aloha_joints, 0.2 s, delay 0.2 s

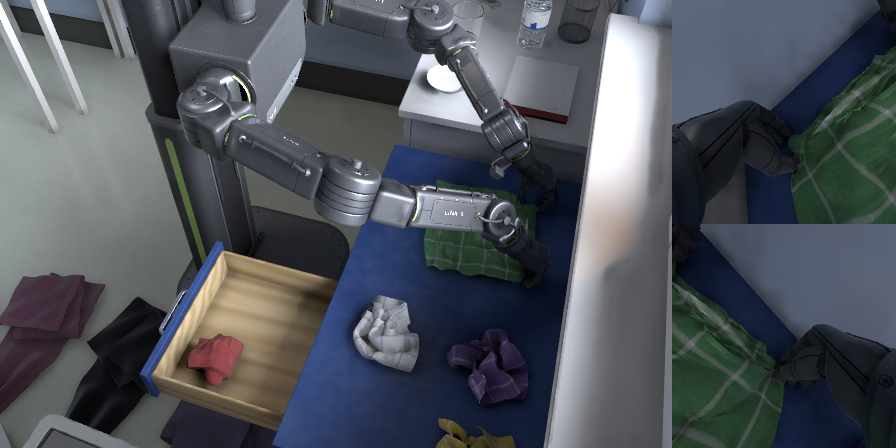R joints 92 22 -122 63 75 -33 50, 691 -147 123, 1 -1 -100, 99 14 1, 0, tips 12 33 106, 16 43 106, 5 42 107, -11 38 102, -23 40 91. L joints 82 12 -102 61 55 -54 66, 676 41 128, 0 0 -100, -100 0 0, 28, tips 12 -19 104, 18 -60 105, 3 -59 105, -10 -60 102, -23 -62 92. Torso joints 565. Base. Camera 606 -992 1217, -23 60 -77, 95 32 -3
[1.433, 0.213, -1.783, 1.064, 0.958, -0.937, 1.148, 0.35, 0.012, -0.019, 0.104, 0.018, -0.060, 0.105, 0.003, -0.059, 0.105, -0.010, -0.060, 0.102, -0.023, -0.062, 0.092, 1.599, 0.388, -2.137, 1.097, 1.312, -0.575, 0.877, 0.00, 0.012, 0.033, 0.106, 0.016, 0.043, 0.106, 0.005, 0.042, 0.107, -0.011, 0.038, 0.102, -0.023, 0.040, 0.091, 0.565, 0.000, 0.000, 0.000]

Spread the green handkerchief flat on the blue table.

[1.433, 0.212, -1.782, 1.062, 0.958, -0.937, 1.147, 0.35, 0.012, -0.019, 0.104, 0.018, -0.061, 0.105, 0.003, -0.059, 0.105, -0.010, -0.060, 0.102, -0.023, -0.062, 0.092, 1.597, 0.396, -2.141, 1.113, 1.297, -0.571, 0.895, 0.00, 0.015, 0.062, 0.094, 0.016, 0.028, 0.100, 0.004, 0.032, 0.102, -0.011, 0.039, 0.102, -0.023, 0.040, 0.091, 0.565, 0.000, 0.000, 0.000]
